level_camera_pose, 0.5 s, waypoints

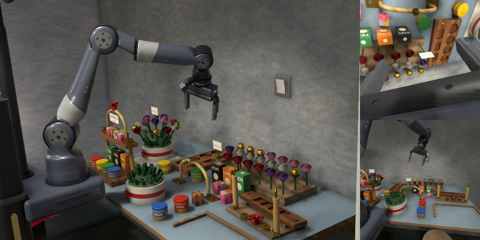R 48 409 1694, -7 93 36, -80 -27 54, 110. Base. Camera 1557, -2 25 97, 100 7 0
R512602673493593536420473554110 B500500500

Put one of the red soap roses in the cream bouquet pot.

R526604701490589544416468545110
